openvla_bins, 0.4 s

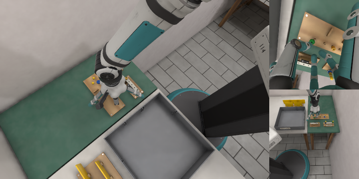R -85 19 657, -3 36 93, -18 -92 35, 27, tips 0 -21 146, 111 -36 131, 13 17 147, -13 17 147, -112 -36 130. Camera 1458, 4 -37 -93

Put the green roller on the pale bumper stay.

128 140 135 128 128 128 43 128 128 128 128 128 128 128 128 128 128 128 128 128 128 128
